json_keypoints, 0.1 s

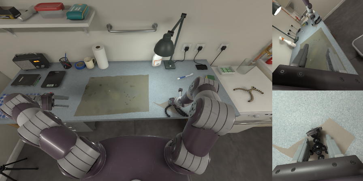R 474 -324 26, 48 2 -88, -1 -100 -3, 46. L 378 428 229, 8 -94 -32, -60 21 -77, 50. Camera 16 -1 848, 58 -2 -81, -3 -100 0
{"right": {"points": [416.4, -326.1, 131.4, 474.4, -290.8, 27.1, 473.8, -356.9, 25.3]}, "left": {"points": [368.1, 541.3, 267.9, 357.0, 435.5, 202.2, 399.0, 420.7, 256.2]}}

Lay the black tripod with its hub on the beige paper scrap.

{"right": {"points": [410.4, -326.3, 144.1, 468.4, -291.0, 39.8, 467.8, -357.1, 38.0]}, "left": {"points": [368.1, 541.4, 267.8, 357.0, 435.6, 202.1, 399.0, 420.8, 256.2]}}
